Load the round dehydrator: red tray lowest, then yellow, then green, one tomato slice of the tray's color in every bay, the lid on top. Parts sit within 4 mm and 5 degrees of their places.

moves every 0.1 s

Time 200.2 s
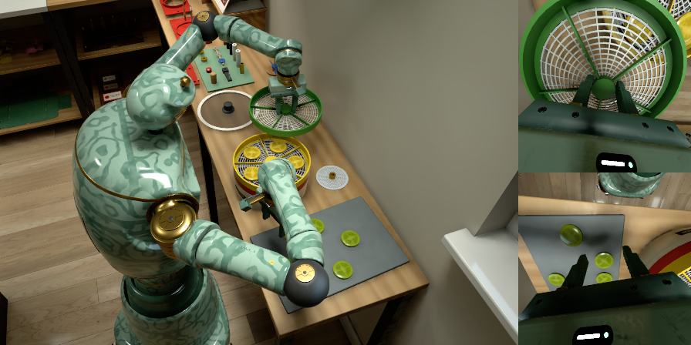C549 R511759419500600500440500580063e521703347 L521740519500600500401500484040e459682558

R513530462 L486504447500494500500
R510526466 L486504447500494500500
R506520474 L487503447500494501500
R504513482 L487503448499494501500
R502507491 L488503451499494500500
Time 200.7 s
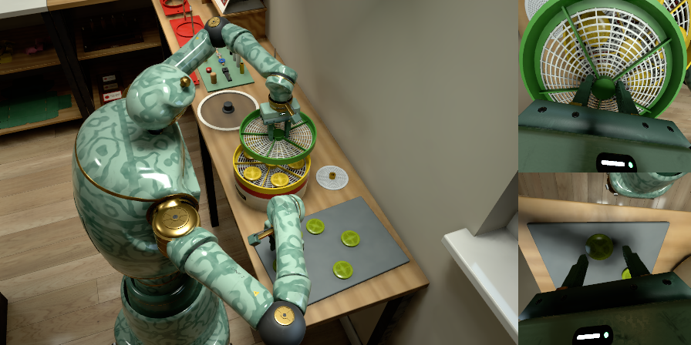C549 R515771404500600500440500580063e509711331 L514742492499600501404500473040e470682548

R500502497500501500500 L489503457500495499500
L491502467500496500500
L494501477499497500500
L497500489
hold
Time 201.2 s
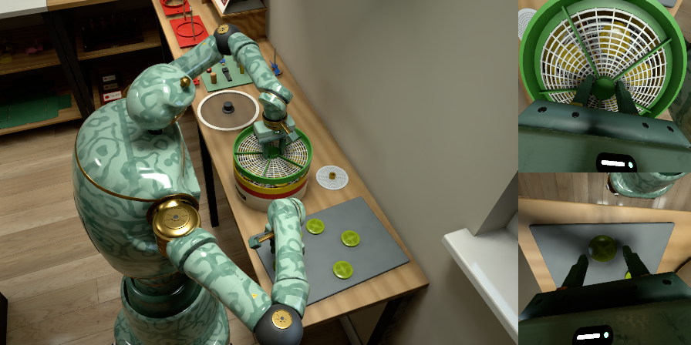C549 R516772403500600500441500581063e509711330 L510743476500600500406500467040e476682540

L499499500
hold
hold
hold
R501506498 L499505501500501500500
R501512496 L498511501
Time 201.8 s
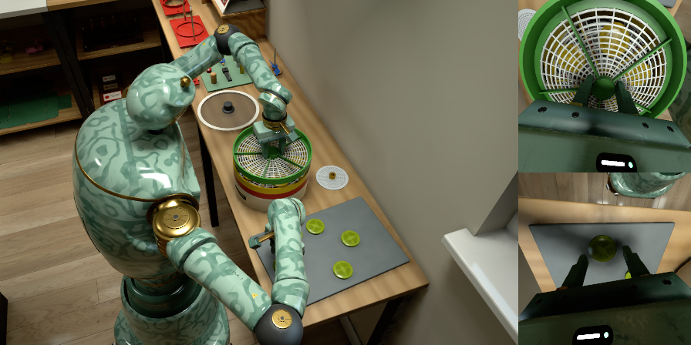C549 R516772403500600500441500581063e509712330 L510744476500600500406500467040e476683540

R500514497 L498513501
R500512499 L499510501
R500508500 L499506501
hold
R499500500
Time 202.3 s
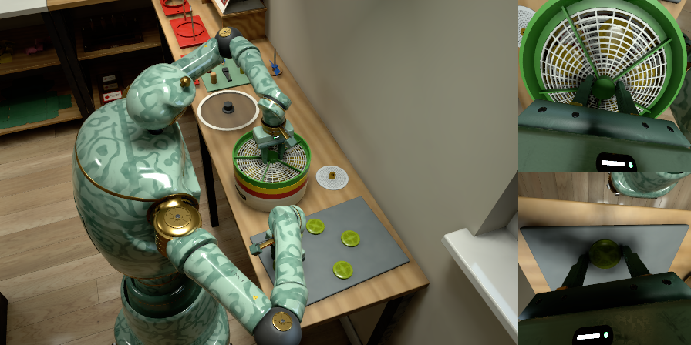C549 R516778402500600500441500580063e508714330 L509749477500600500405500468040e477685541

hold
R499500500500500500490 L500500500501500500514
hold
hold
hold
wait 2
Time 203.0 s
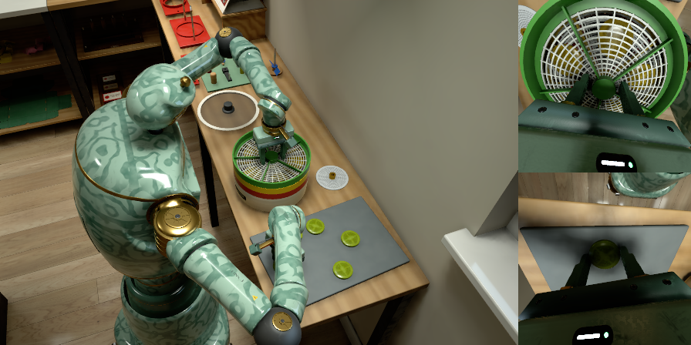C549 R516778402500600500441500580053e508714330 L510749477500600500405500468054e477685540

R499491501 L499490500
R498481504 L498480501500501500492
R496471515 L495476508500502500500
R492466526 L491480518500503500500
R489464536 L487488531499505500500
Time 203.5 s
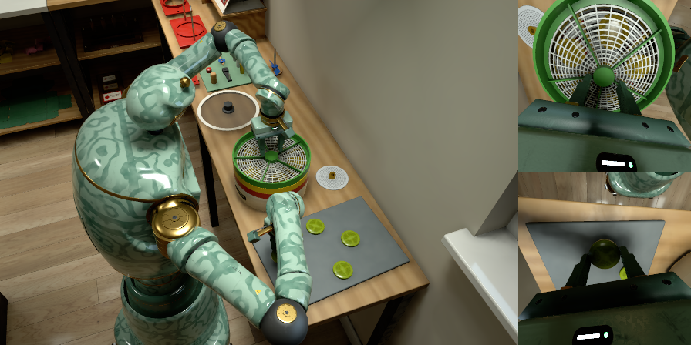C549 R514767407500600500441500581053e513709335 L508741480500600500405500470046e473681543

R486464540 L483495541500507500500
R484464542 L480498548500508500500
R483464542 L478499551500509500500
R483465542 L477501552500509501500
R484465543 L477504552501509501500
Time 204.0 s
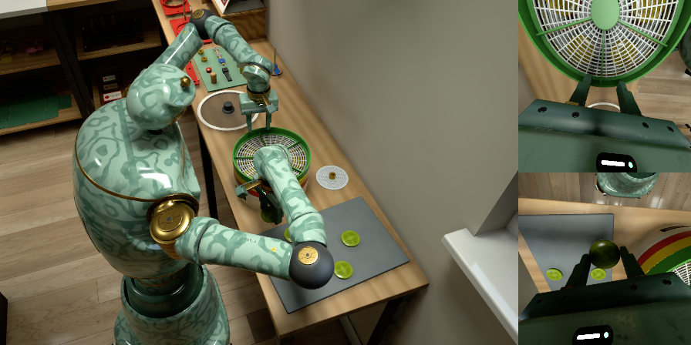C549 R507749429500600500441500581053e525694359 L498739504500600499401500484046e454682562

R484467544 L478508551501509500500
R484471545 L479513551501510500500
R484482545500499500500e502484550 L479517550501510500500
R485492544 L480520549500509501500
R485502543 L480523548500509501500
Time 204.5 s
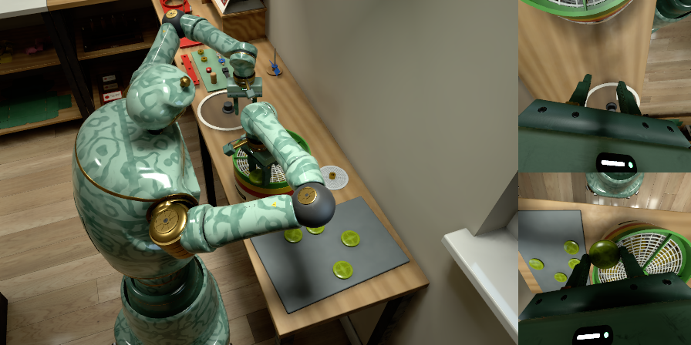C549 R499737452500600499440501580053e527682385 L487747530500600499400500501046e430690574

R486506542 L480523548501509500500
R488508534 L479523548501509500500
R492506523 L480523548501509500500
R496503511 L481524547501509500500
R499501503 L481523546501509500500
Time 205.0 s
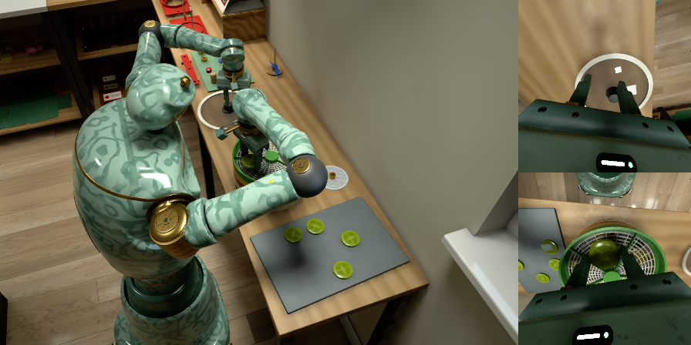C549 R493740467501600499440501580053e525681402 L477759555500600499402501518046e408702578

L481522544501508500500
L483519540501507500500
L487515531501506501500
L491510522501504501500
L496505512501502500500
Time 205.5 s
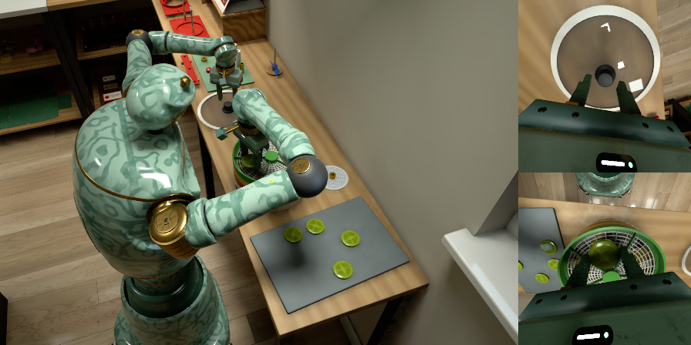C549 R494740467501600500440501580053e525681402 L469768572500600500404500529046e397709577

hold
hold
hold
hold
R501508499500499501500 L499500499
R501516499
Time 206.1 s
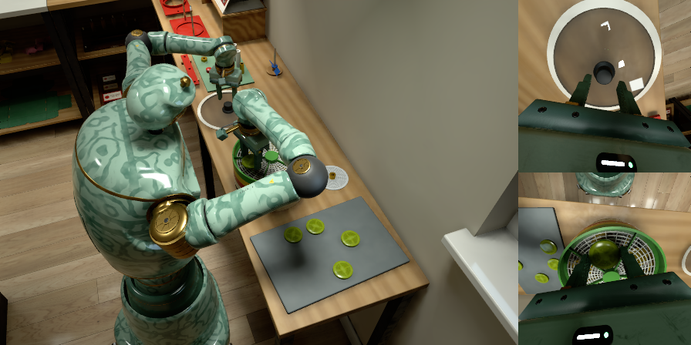C549 R494741467500600500440500580053e525682402 L469768574500600500405500530046e397709576

R501518499e506518501
R500515499e504514502
R500509499
R499504499500500500507
R500501500 L500499500
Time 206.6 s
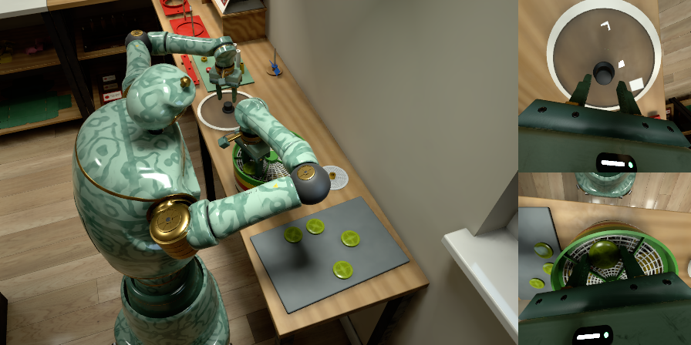C549 R494748467500600500440500580053e527688402 L469768573500600500405500530046e397709576

hold
hold
hold
hold
R500489499
R503480497
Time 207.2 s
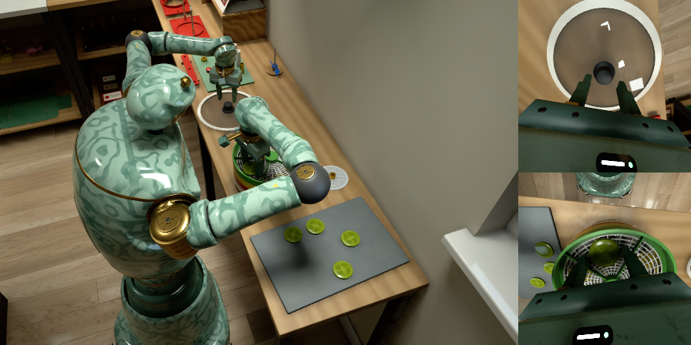C549 R494745467500600500439500580060e527687402 L469768574500600500405500530046e397709576

R513476490
R525479482500501500500
R536484475
R543489470500502499500
R545493468500502499500e504509458
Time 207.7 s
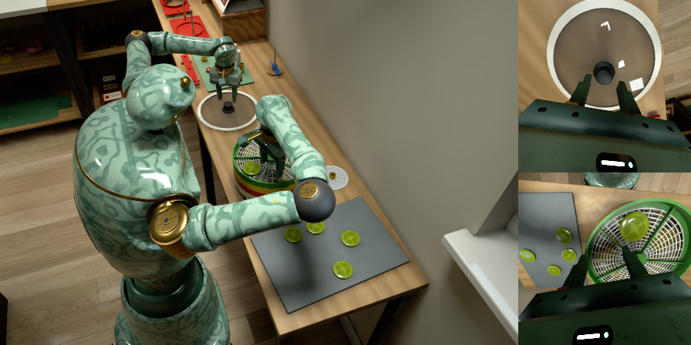C549 R511737456500600500441500581060e527683387 L469768574500600500405500530046e397709576

R546497468500502500500
R546503469500502500500
R545509470500503499500
R538523473499503499500
R531537478
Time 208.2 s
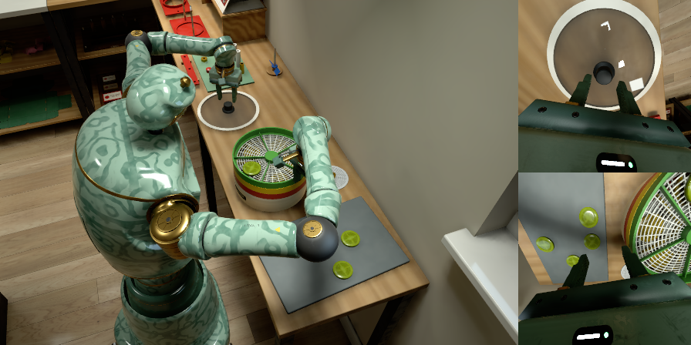C549 R533743441500600500445500583060e528692369 L469768573500600500405500530046e397709576

R523548484499502500500
R518551488500503500500e502538489
R514549490e501537492
R511543492500502499500
R508533494
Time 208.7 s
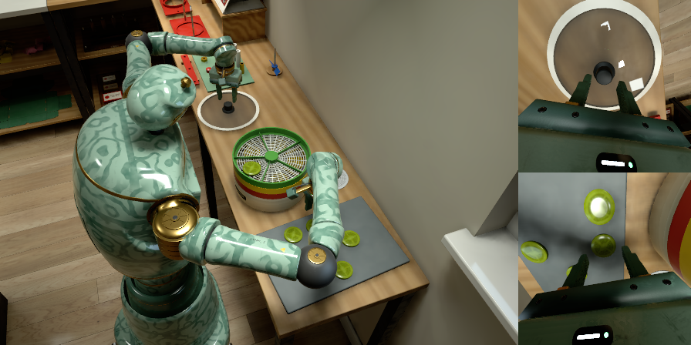C549 R541767435499600500448500585060e529710363 L469768573500600500405500530046e397710576

R506523496
R503511498
R501503499
hold
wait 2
R498506501
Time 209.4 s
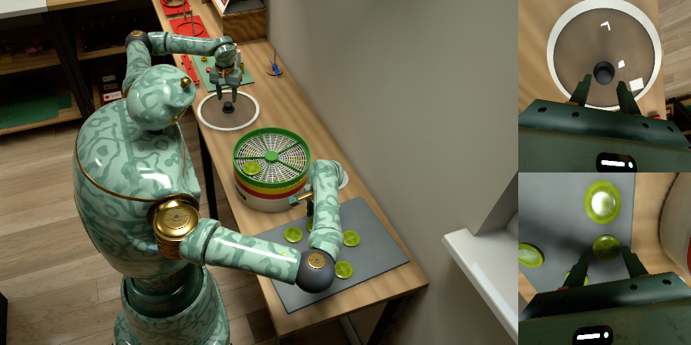C549 R542772434500600500448500585060e528713363 L469768573500600500405500530046e397709576

R498512502
R498514502
R499512501
R499508500
R500503500
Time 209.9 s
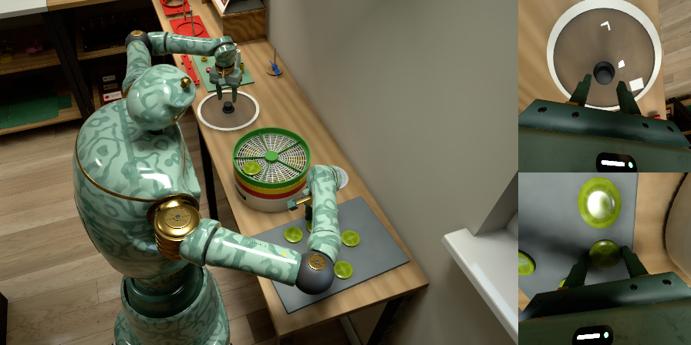C549 R542778435500600500448500585060e528717363 L469768573500600500405500530046e397709576

hold
R499500500
R499500500500500500493
hold
hold
hold
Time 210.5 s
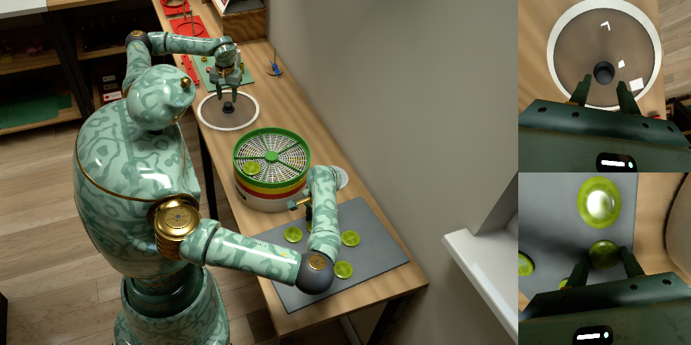C549 R542778435500600500448500585054e528717363 L469768573500600500405500530046e397709576

R500491500
R499480501500501500500
R498467503500504500500
R497458506500507500500
R497450509500509500500
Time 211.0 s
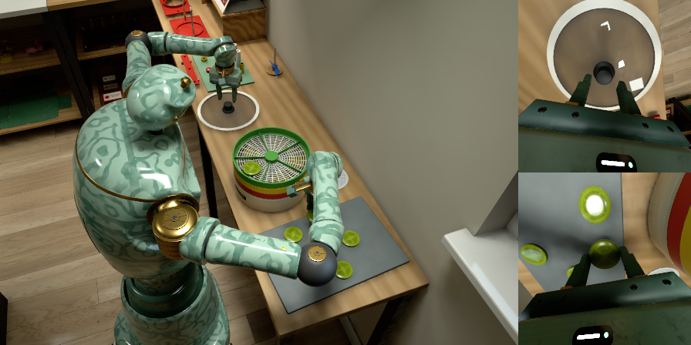C549 R541763437500600500454500589054e529709364 L469768573500600500405500530046e397709576

R496447512500510500500
R494448518500512500500
R491453524500513501500
R488464535500514501500
R485477544500513500500e500480543
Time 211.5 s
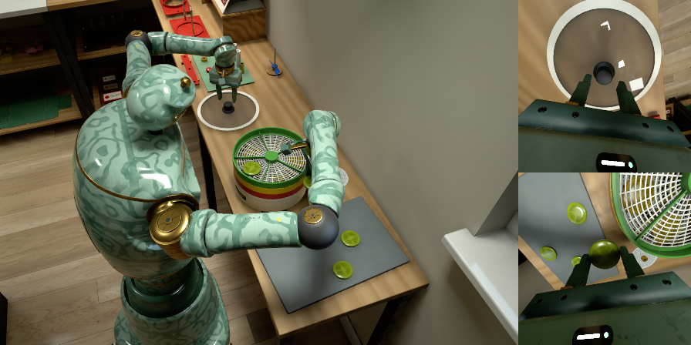C549 R537740450500600500475500597054e529690375 L469768573500600500405500530046e397709576

R484489550500513500500
R483496552500512500500
R484500549501511500500
R486501544501509500500
R489501533501507500500
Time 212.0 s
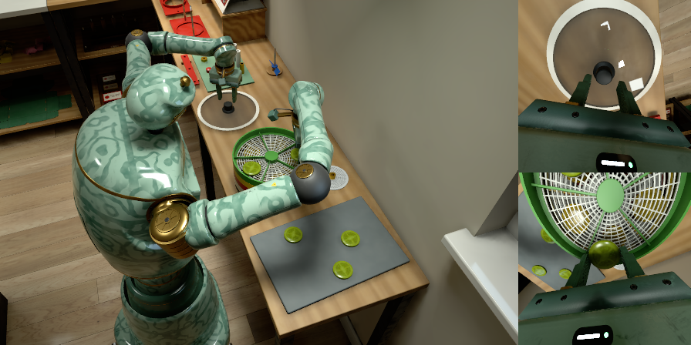C549 R529739475500600499494501600054e527685400 L469769574500600500405500530046e397709576

R492502522501505500500
R496501511
hold
hold
hold
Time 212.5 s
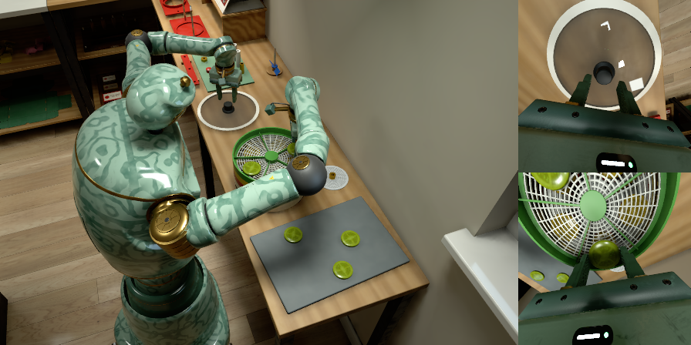C549 R528739479500600500498500600054e525685406 L469768573500600500405500530046e397709576

hold
R500509499
R500517499
R500520499
R500517500
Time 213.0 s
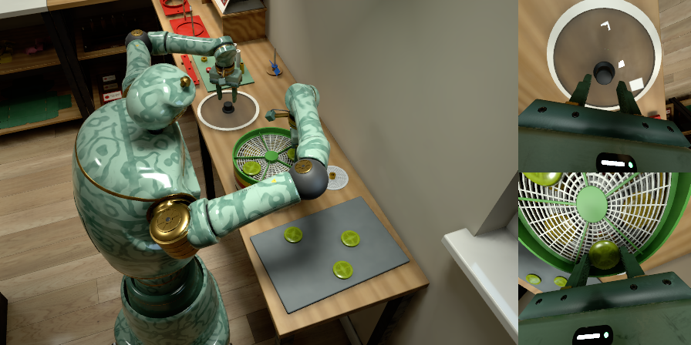C549 R528746479500600500497500600054e526688405 L469768574500600500405500530046e397709576

R500511500
R500504500500500500507
hold
hold
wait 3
R500490499
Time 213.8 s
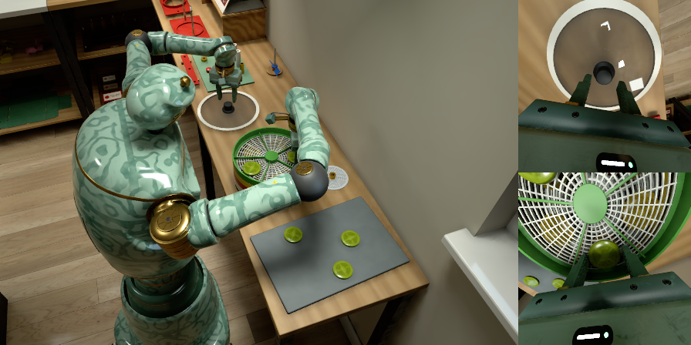C549 R528748479500600500497500600061e527690406 L469768574500600500405500530046e397709576

R501481496500499499500
R507478488500496499500
R515481478500492500500
R524488467500488500500
R529495459500486500500e509512462
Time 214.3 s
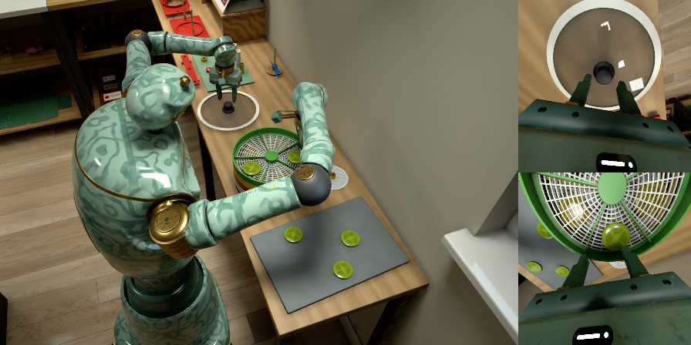C549 R534739470500600500487500599061e527686397 L469768574500600500405500530046e397709576

R531501455500485500500e508515460
R532506455499484500500e506518462
R530515458499484499500e504520465
R528526461499484499500e503528467
R526532464500484500500
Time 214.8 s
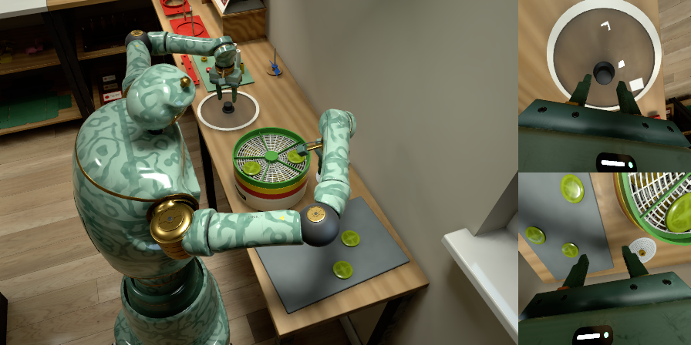C549 R550745449500600500460500591061e530697378 L469768574500600500405500530046e397709576

R524536466500484500500
R523538467500484499500
R523538467500485499500
R522535469499486499500
R519531473499487499500
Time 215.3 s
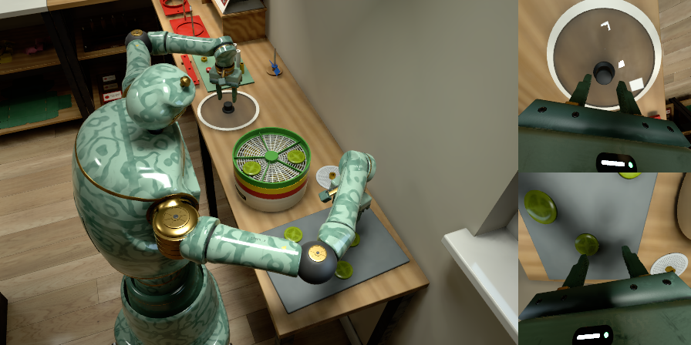C549 R562764431500600500436500577061e529713366 L469768573500600500405500530046e397709576

R514523480500490499500
R510516486500493500500
R505508492
hold
hold
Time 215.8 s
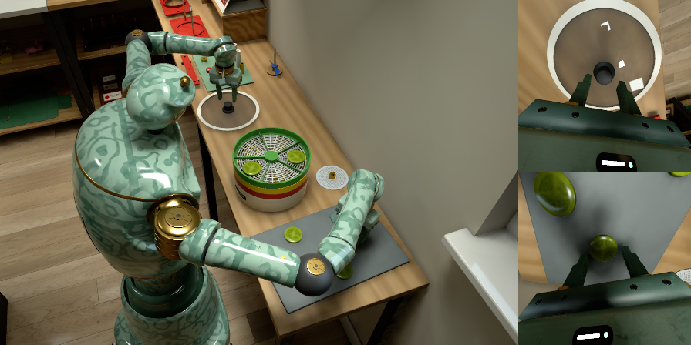C549 R566772425500600500428500569061e528718363 L469768573500600500405500530046e397709576

hold
R500499500
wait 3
R500506499
R500512497
R500514497
